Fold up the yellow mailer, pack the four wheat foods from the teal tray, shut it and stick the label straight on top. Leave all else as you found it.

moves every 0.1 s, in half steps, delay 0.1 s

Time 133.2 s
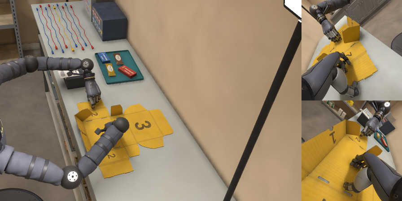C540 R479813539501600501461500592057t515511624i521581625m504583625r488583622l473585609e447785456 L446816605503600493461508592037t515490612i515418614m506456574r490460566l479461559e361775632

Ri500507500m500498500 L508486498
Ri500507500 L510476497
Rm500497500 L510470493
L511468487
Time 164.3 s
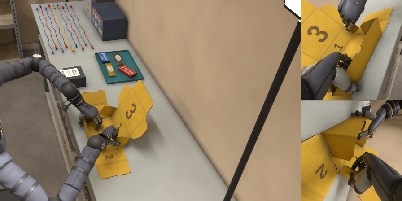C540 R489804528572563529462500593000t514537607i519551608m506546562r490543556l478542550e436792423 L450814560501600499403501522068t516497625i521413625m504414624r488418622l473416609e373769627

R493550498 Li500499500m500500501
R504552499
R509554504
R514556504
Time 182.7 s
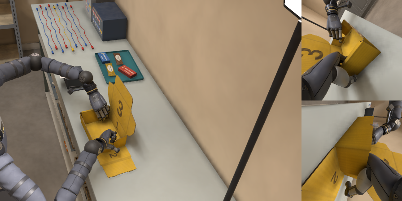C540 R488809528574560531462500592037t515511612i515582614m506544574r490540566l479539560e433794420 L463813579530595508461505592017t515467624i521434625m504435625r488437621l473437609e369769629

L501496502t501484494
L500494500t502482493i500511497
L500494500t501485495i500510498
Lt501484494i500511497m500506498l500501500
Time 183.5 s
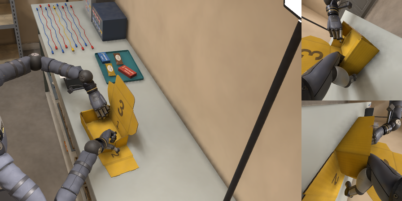C540 R488809528574560531462500592037t515511612i515582614m506544574r490540566l479539560e433794420 L462812580530595508461505592014t515466623i521435625m504437624r487438621l473438609e368769630

Lt500483494l500501500
hold
hold
L500504500t500492498i500505499m500503500r500501500
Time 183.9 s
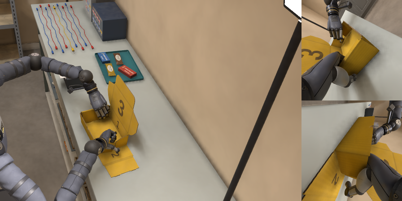C540 R488809528574560531462500592037t515511612i515582614m506544574r490540566l479539560e433794420 L463812580530595508461505592014t514465623i521435625m504437624r487438621l473439609e368769630

L500508500t501501501i500501500m500499501r500499501l500499500
L498508501t502492498i500504499m501501500
Lt502483494i499509497m501504498r500501500
Lt502480493i499510497r500503499
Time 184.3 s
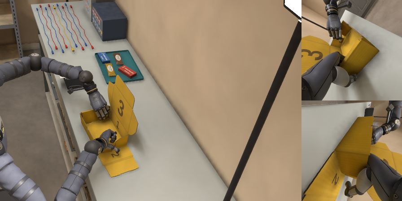C540 R488809528574560531462500592037t515511612i515582614m506544574r490540566l479539560e433794420 L462813580531595508461505592014t515465623i521435625m504436625r487438622l473438609e368769630

Li500511497m500505498
Li500511497l500501500
Lm500505498
Lt502479492i499512496m500506498
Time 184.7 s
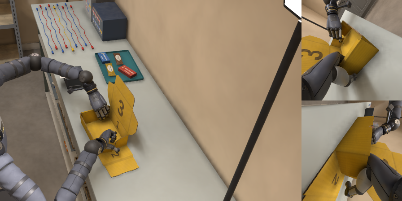C540 R488809528574560531462500592037t515511612i515582614m506544574r490540566l479539560e433794420 L462813580530595508461505592013t515464623i521436625m504437625r487439621l472439609e368769630

Lt502477490i499514496m500507498r501503499
Lt503474488i500515495m500507497
Lt502482493i500511497m500505498
Lt502485494i500508497
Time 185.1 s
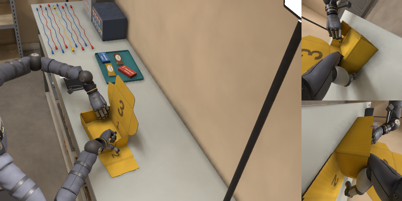C540 R488809528574560531462500592037t515511612i515582614m506544574r490540566l479539560e433794420 L462813580530595508461505592008t515461622i521438625m504439624r488440621l472439609e368769630

Lr500501500
Lt501484494i500509497m500505499l500501500
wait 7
Lt501492497i500505499m500503499
Lt500501500i500501500m500501500r500501500
Lt501497500r499500500
Lt502488496i499505499m501503499r500501500
L501500502t502480492i499508497m501504498r500502499
Li499509497m500505498
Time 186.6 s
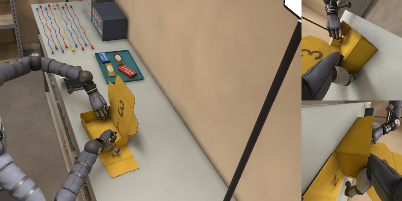C540 R488809528574560531462500592037t515511612i515582614m506544574r490540566l479539560e433794420 L462813580530595508461505592008t515461623i521437625m504439625r488440621l472440609e368769630

Lt502482493m500506498
L498498501t502482493i500510497
Lt502484494i500509497
hold
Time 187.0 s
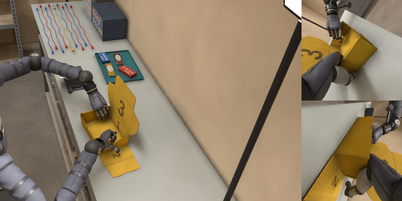C540 R488809528574560531462500592037t515511612i515582614m506544574r490540566l479539560e433794420 L462813580530595508461505592006t515460623i521438624m504439625r487440621l472440609e368769630

L500498500i500509497l500501500
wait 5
L500500500t500492497i500505499m500503499r500501500
L500502500t500502501i500499501m500500501r500499501
Lt501494498i499503499m500502499r500500501
Lt502485494i499507497m500504498r500502499
Lt502481492i499509497m500505498r500503499
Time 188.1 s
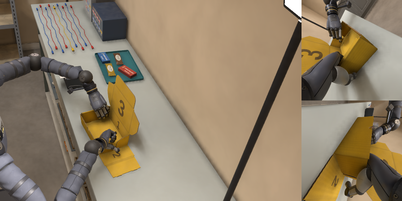C540 R488809528574560531462500592037t515511612i515582614m506544574r490540566l479539560e433794420 L462813580530595508461505592006t516460623i521438625m504439625r487440622l472441609e368769630

hold
hold
Lt502481492i500511497m501506498
L500498500t503478490i500512496m501507497r501503499
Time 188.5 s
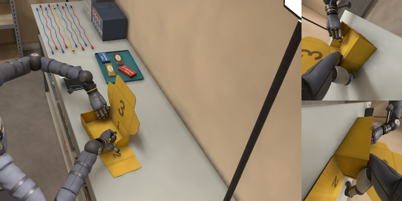C540 R488809528574560531462500592037t515511612i515582614m506544574r490540566l479539560e433794420 L462813580530595508461505592005t516459623i521438625m504439625r487440621l472441609e368769630

Lt502480491i500511496
Lt501485494i500508497m500505498
Lr500502499
hold
Lt501484493
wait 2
L500500500506500486500t501487494i499507498r500501500
L502502501513500471500t501488495m500504498
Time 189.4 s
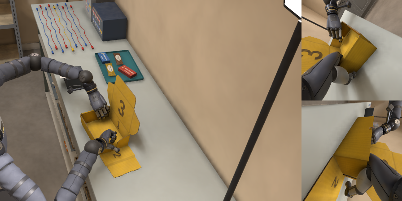C540 R488809528574560531462500592037t515511612i515582614m506544574r490540566l479539560e433794420 L462813580531595508461505592004t516458623i521439624m504440625r488441621l472441609e367770630

L501502502515500467500
L503500503515500465500t500490496i500505498
L505504503515500465500
L505512503514500467500t498488495e474512510
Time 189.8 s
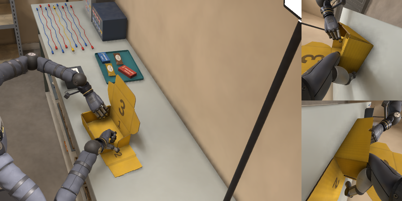C540 R488809528574560531462500592037t515511612i515582614m506544574r490540566l479539560e433794420 L464812581551585516462505592004t517459623i521439624m504440625r488440622l472441609e362771632

L503526503510500478500t497486494i500506498
L501540502t499484493i499507498r500503499l500501500
L499550504
R502502501 L497554505t498485494
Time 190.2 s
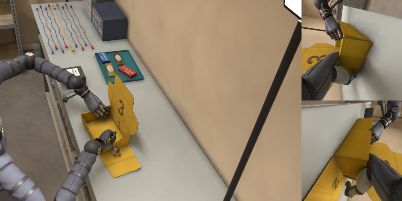C540 R487809528574560531462500592037t515511612i515582614m506544574r490540566l479539560e433794420 L465811581560577519462507592004t520459623i521440624m504440625r487440622l472439609e360771633

L495554504
hold
L497552505
hold
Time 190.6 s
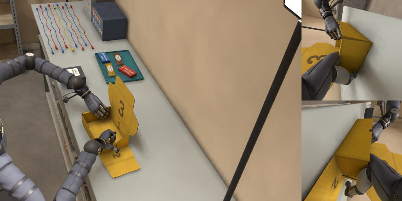C540 R487809528574560531462500592037t515511612i515582614m506544574r490540566l479539560e433794420 L465812580560578518462508592004t519460623i520440624m504440625r487440622l472440609e360772633

hold
L496540507
L496526507
L497514505i500506498
L497504505
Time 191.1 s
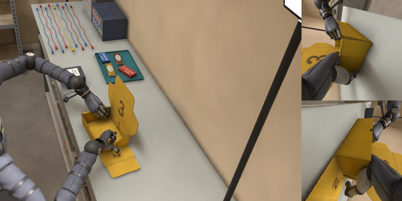C540 R488810528574560531462500592037t515511612i515582614m506544574r490540566l479539560e433794420 L465812580559578519462507592004t519459623i520440624m504440625r487440622l472440609e360771633

L497498505509502487500
L499498504507506490500
L499500504506508492500
L499502504504510493500
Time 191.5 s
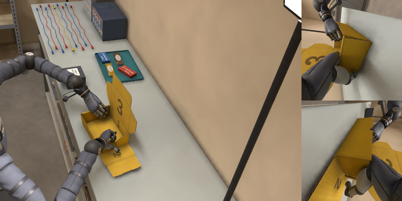C540 R488809528574560531462500592037t515511612i515582614m506544574r490540566l479539560e433794420 L464810581562576519465505594004t519459623i520439624m504440624r487441621l472441609e359771634

L499504504502510493500
L497506503501508496500
Lr500501500
hold
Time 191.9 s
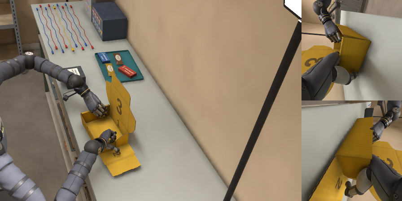C540 R488809528574560531462500592037t515511612i515582614m506544574r490540566l479539560e433794420 L464810581563575517469504595004t520459623i520440624m504441624r487442621l472441609e359771634

L499506502
hold
R501500502498500501500
R502488501494498510500
R504474501491494519500
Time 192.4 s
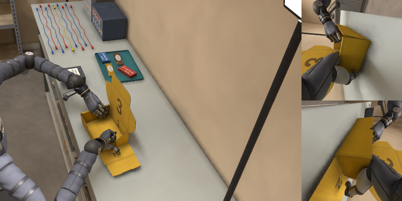C540 R487809528574561530462500592037t515511612i515582614m506544574r490540566l479539560e433794421 L464810581563575518469504595004t520459623i520440624m504441624r487442621l472441609e359771634

R509462502489492526500 Lt497485494i500507498
R507456502486492531500 Li500508498l500501500
R505454503485492533500
R500458508485492533500 Li500509497m500504499
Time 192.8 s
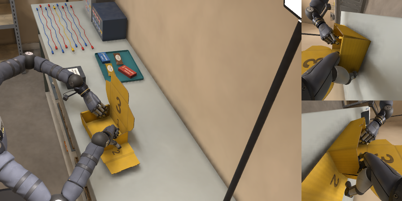C540 R488803528560575528457501590037t515511612i515582614m506544574r490540566l479539560e440787426 L464810581564575516470505595004t520458623i520439625m504440624r487442621l472441609e359771634

R486468525485492533500 L501506502501502498500
R470478542483496534500 L501506502501500498500t497489496i500507498m500503499
R458488558480500533500 L502502499501492498500t499496499i500502500m500501500
R452496566480500533500 L505494496504482499500t500501500i500499500m500499500r500499500l500499500
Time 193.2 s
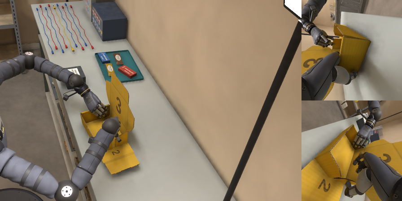C540 R483796534535592519453500588037t515511612i515582614m506544574r490540566l479539560e448779442 L464810581564575517469505595004t520459623i521439625m504441625r487442621l473442609e359771634

R461518559482500532500 L505480495504480499500t500502500i500497500m500498500r500498500l500497500
R477542544484500532500 L502464491501482498500t500502499i500496500m500496499r500497500
R493564527485500529500 L493448490501488498500t500503499i500495500m500495499r500496500l500496500e501478504
R504576515486500525500 L485438492t497516500i500488500m500488500r500488500l500489500
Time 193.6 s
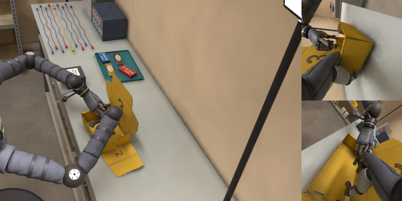C540 R476802545512599506453500588037t515511612i515582614m506544574r490540566l479539560e449779458 L465805580561575526457504590011t520463623i521436625m504437624r487439622l473439609e361768634

R511572509490500517500 L484438501498498501500t496527500i500481500m500482501r500482500l498478500
R512560507494500510500 L485446506490498503500t496525501i500481500m500484501r501485500l499481500
R507546504 L489458513480494504500i500490500m500488500r500488500l501488500
R502534501 L492470515471490506500r500492500
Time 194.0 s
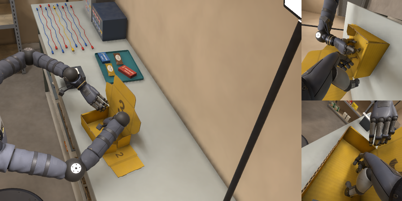C540 R477816546500600500453500588037t515511612i515582614m506544574r490540566l479539560e448782464 L461792580560576524455507589056t516488624i521416625m504419625r488421622l471417610e358764636

R499532498 L495476520467490507500l501497500
R502542499 L498482523465490508500l500497500
R502544499t500500501 L502484529465488508500
R502542499497500503500 L502486529465488508500r500499500
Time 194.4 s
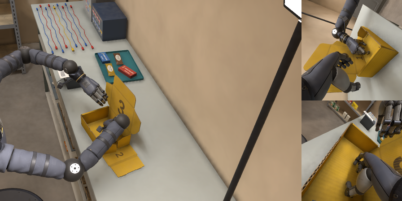C540 R477817546502600501453500588037t515511611i515583612m506544574r490540566l479539560e447782464 L459787583555583509447526581062t515492624i521415625m504415625r487415622l473412610e353764637

Rt500500502 L502486530465488508500l500499499
Ri500499502 L502488530465490508500l499498499
Rt500500503i500499503 L502486530465490508500l500499500
L502486530465488508500l500501500
